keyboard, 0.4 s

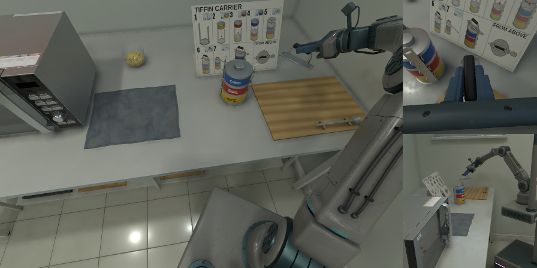R 368 410 625, -58 58 58, 71 -1 71, 15. Base. Camera 649, 0 85 53, 100 0 0

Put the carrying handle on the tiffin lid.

> a87 r33 s18 q15 x15
